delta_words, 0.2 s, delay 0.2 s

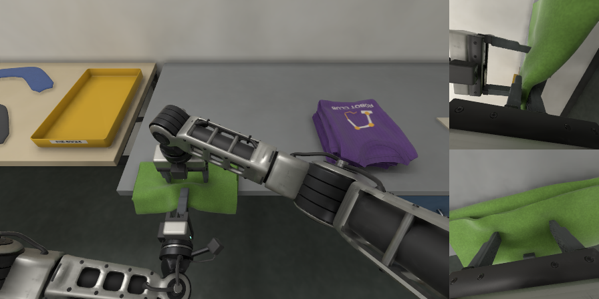R -99 480 322, 0 99 11, 100 0 0, 88. L -99 486 274, 0 2 100, 0 100 -2, 10. Base. Head 0 49. Camera 1302, 0 75 66, 100 0 0

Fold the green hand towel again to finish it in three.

R right 1 down 5 near 1 tipaway 0 open 1 L left 1 down 8 near 1 tipaway 0 close 9 B500500500 E499499
